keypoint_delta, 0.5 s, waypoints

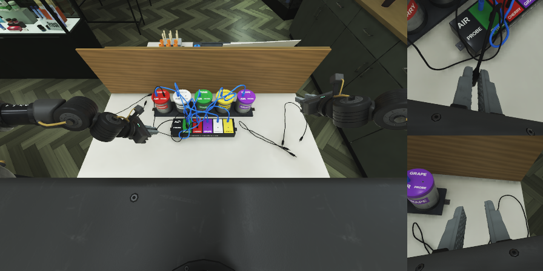R 419 438 403, 0 60 80, 95 -25 19, 28. L -226 546 305, 38 83 40, 61 10 -79, 9. Base. Head 0 63. Camera 706, 0 89 46, 100 0 0

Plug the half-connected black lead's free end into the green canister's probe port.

R500500500 L632504566528409591529418566 B500500500
